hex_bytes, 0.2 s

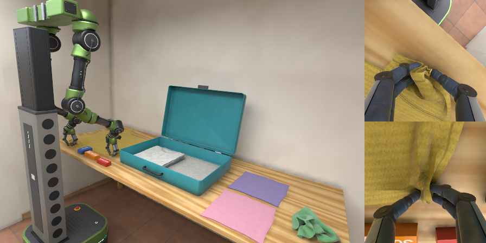R -491 620 1453, 1 100 0, 87 -1 -50, 19, tips 0 -18 144, 12 17 145, -12 20 146. L -882 620 1609, 2 100 0, -100 2 5, 19, tips 0 18 145, 12 -17 145, -12 -18 146. Base. Camera 636, 1 23 97, 100 -6 0

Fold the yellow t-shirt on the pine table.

800800800800800800B628007D77F980082B80480081D7FD800800800800800800B608008247FA8007D68068007E1801800800800
